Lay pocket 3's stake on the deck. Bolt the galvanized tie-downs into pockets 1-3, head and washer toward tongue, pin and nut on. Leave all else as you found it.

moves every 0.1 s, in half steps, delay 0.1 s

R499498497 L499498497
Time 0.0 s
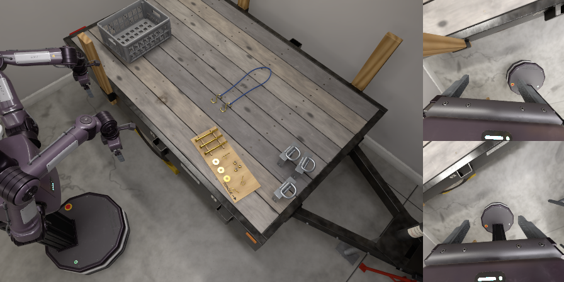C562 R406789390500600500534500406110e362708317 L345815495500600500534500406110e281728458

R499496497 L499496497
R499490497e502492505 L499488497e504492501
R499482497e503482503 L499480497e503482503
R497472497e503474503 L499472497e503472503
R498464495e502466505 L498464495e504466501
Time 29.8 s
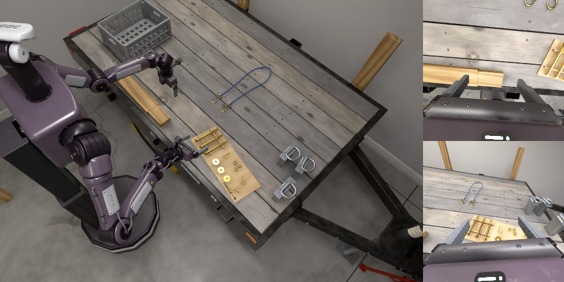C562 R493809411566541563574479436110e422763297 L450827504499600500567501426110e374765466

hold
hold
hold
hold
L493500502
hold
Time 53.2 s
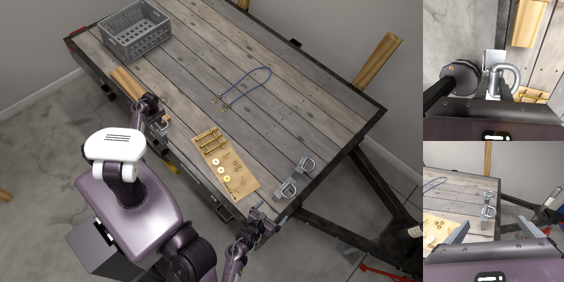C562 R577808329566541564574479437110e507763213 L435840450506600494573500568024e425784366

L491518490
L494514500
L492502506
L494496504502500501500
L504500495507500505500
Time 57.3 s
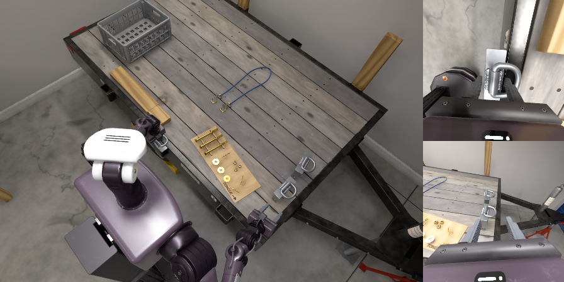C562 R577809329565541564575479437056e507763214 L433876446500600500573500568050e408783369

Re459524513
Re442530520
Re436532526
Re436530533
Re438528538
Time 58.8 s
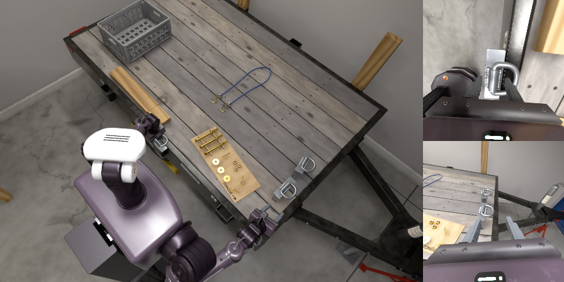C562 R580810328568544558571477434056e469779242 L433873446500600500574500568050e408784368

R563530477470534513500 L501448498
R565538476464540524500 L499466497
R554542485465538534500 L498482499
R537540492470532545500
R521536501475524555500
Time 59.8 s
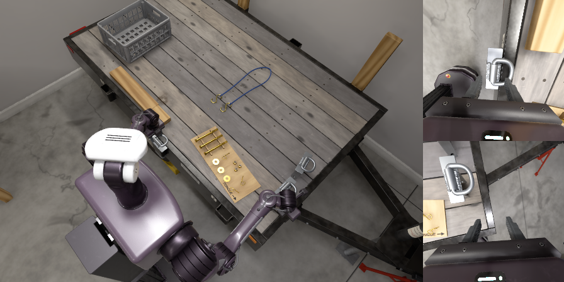C562 R595827330521598501561487422056e515782276 L433863446500600500574500568050e410785363

R480498521500492532500
R487498512500496519500
R494500504499498508500
hold
hold
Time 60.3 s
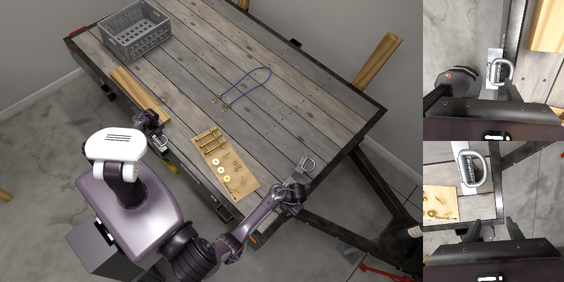C562 R592827334500600500567500425056e522778284 L433863446500600500573500568050e410785363

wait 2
R499500496
hold
L498500499
hold
L501498498
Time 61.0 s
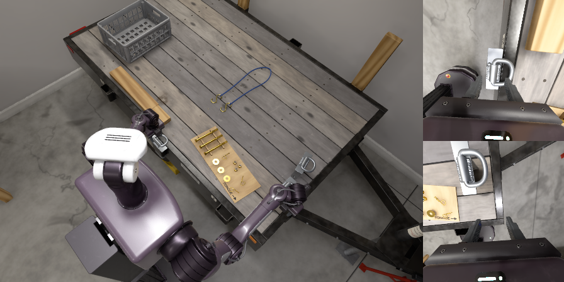C562 R592827334500600500567500425056e521778284 L432863446500600500574500568050e410785363

hold
B502501500
B510506500
B522512500
B533518501
B539521501
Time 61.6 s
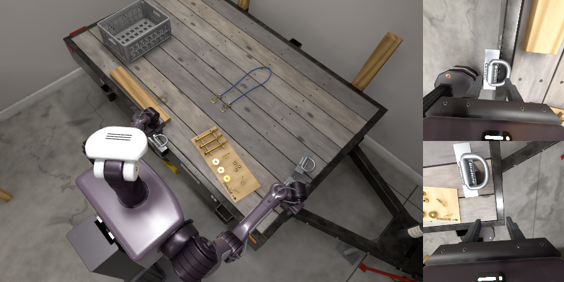C562 R593827338500600500567500425056e523778289 L434862449500600501574499568050e411785368

B541523501
B539522501
B533518501
B523512500
L498492489502500501500 B512506500
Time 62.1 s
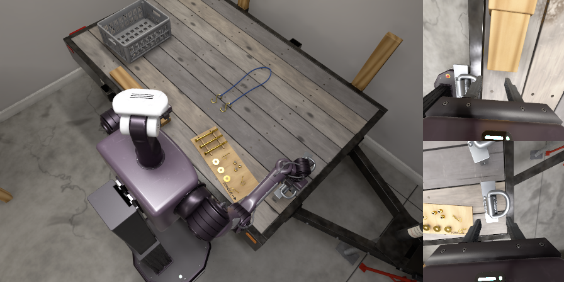C562 R601828364500600499567500426056e531778312 L442864475500600500573500568050e419785391

L499494491
hold
hold
R501500503
hold
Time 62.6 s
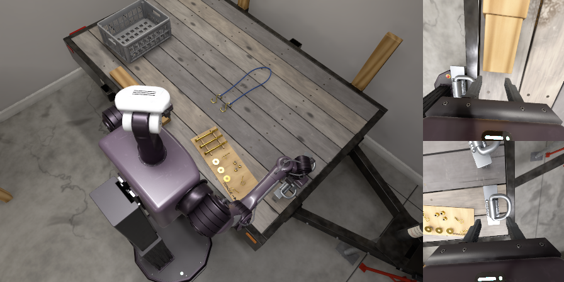C562 R602827365500600500567500426056e532778315 L442863476500600501573500568050e420785394

hold
hold
L498496495
hold
hold
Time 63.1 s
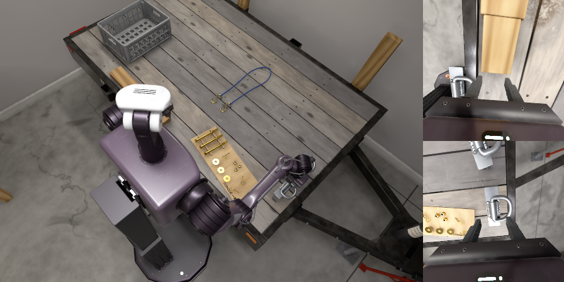C562 R602827366500600500567500426056e532778315 L443863477500600500573500568050e420785394

R500504500
R502512501
R502526501 L500498500
R502540501
R500546500
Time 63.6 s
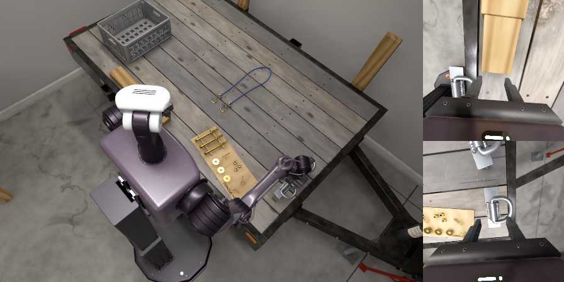C562 R603831366500600500567500426056e531778317 L443863477500600500573500568050e420785394

R501544498
R501540498
R501536498
R499528497
R499520497
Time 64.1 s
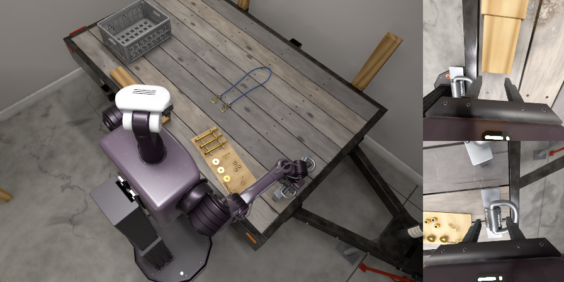C562 R603843367500600500567500426056e529778322 L443863477500600500573500568050e420785394

R499512497
hold
hold
R499498497500500500460
R499498497500500500460
R501498498500500500460
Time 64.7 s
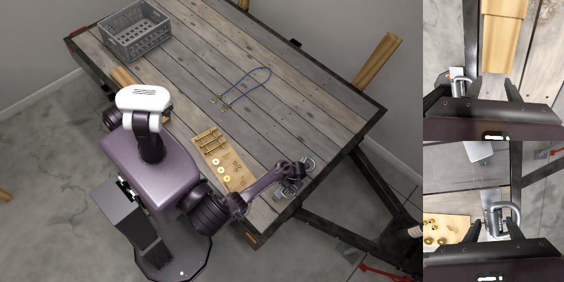C562 R603846367500600500567500426056e528777322 L443863477500600500573500568050e420785394

hold
R499500496502500501460
hold
hold
R498504495
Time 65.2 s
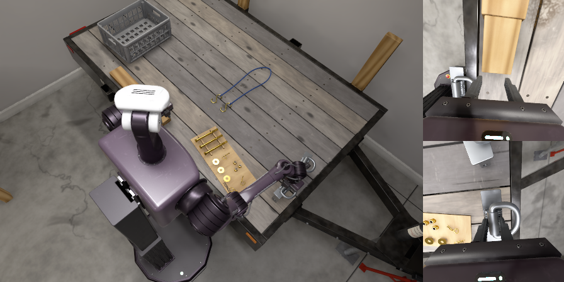C562 R603845367500600500567500426024e529777323 L442863477500600500573500568050e420785394

R498496495
R498484495
R498468495
R499458497
R500462500
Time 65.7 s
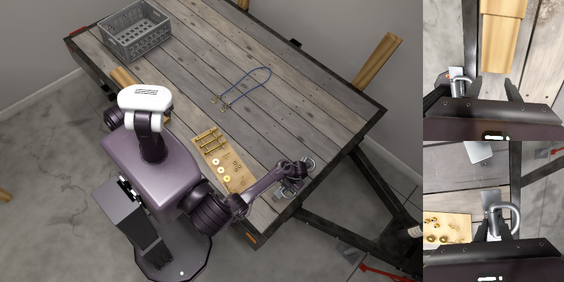C562 R603843366499600500567501426024e528778321 L443863477500600500573500568050e420785394

R498468499
hold
hold
hold
hold
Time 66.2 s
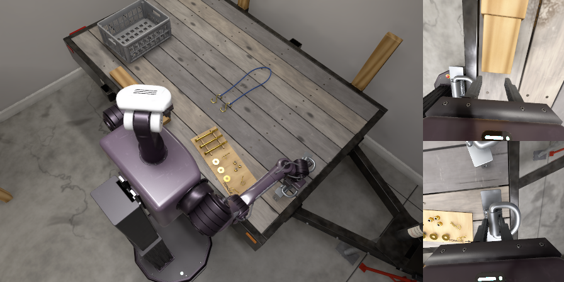C562 R603839367499600500567501426024e529778320 L443863477500600500573500568050e420785394

hold
hold
R496488499
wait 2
R499488497
R492482497498494499500
